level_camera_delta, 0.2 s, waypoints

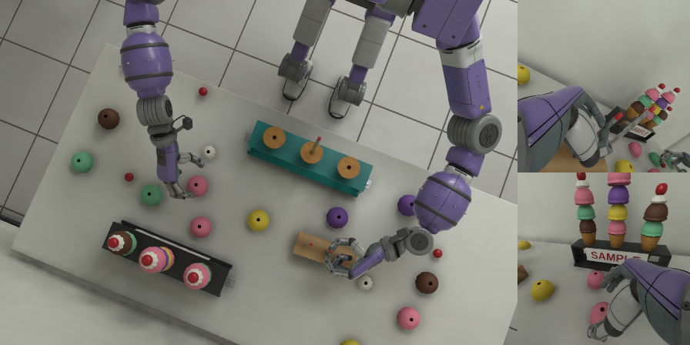R -172 1439 178, 53 82 -21, -37 0 -93, 66, tips 15 6 124, 24 87 126, 7 87 126, -10 40 66. L 158 1392 -6, -90 24 36, 37 0 93, 0, tips 18 -35 106, 19 -53 108, 7 -44 70, -10 -40 62. Base. Camera 2256, 0 99 13, 100 0 0

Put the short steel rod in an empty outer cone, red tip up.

R500500500500500500501t500500500i500499500m500500500r500500500 L500499500t501496498i501504498m500500497r500500497 B500500500
